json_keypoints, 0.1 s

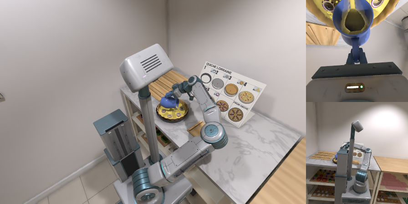R -285 441 152, -70 -39 -60, 49 -87 0, 13. Base. Camera 358 -87 820, -64 40 -65, 60 79 -10
{"arm": {"points": [-201.2, 488.1, 223.9, -292.9, 455.6, 151.8, -276.9, 427.2, 151.7]}, "base": [0.0, 0.0, 0.000]}

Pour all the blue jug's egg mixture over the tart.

{"arm": {"points": [-199.1, 489.0, 224.0, -288.3, 450.8, 152.6, -278.3, 433.1, 152.6]}}
